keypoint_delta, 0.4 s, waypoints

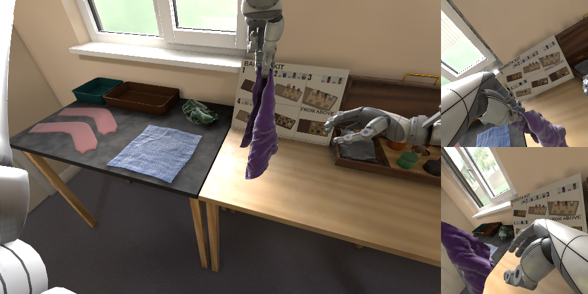R 298 318 414, -89 45 -4, -5 0 100, 34, tips 14 25 134, 26 76 135, 7 76 135, -11 43 71. L 98 162 444, 5 100 -1, -15 0 -99, 0, tips 18 -45 135, 28 -53 135, 4 -52 135, -11 -46 60. Base. Head 17 41. Camera 549, 0 66 75, 100 0 0

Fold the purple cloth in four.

R499500504501500491498500500t500500500i500500500m500500500r500500499 L501500498499499500501499500t504473489i494513494m502512493r500500500 B500500500
